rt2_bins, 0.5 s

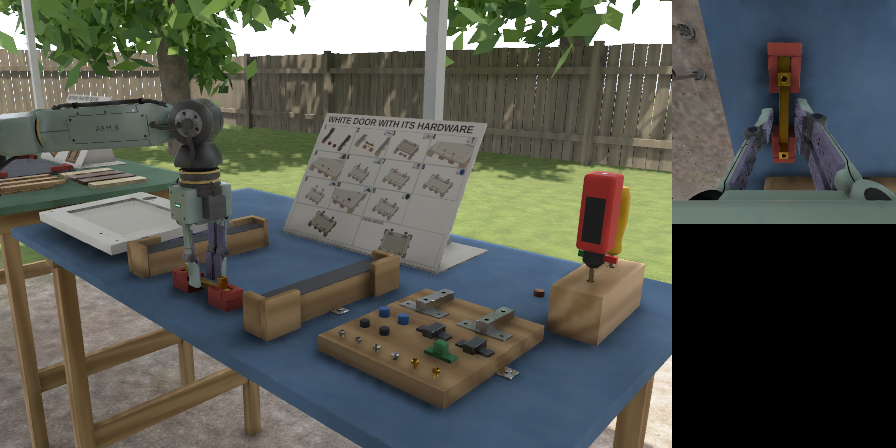R 805 -107 41, 0 0 -100, 100 0 0, 28. Base. Camera 327 -890 360, 68 68 -26, 71 -71 0

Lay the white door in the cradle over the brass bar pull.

0 112 167 161 127 95 128 130 128 128 128
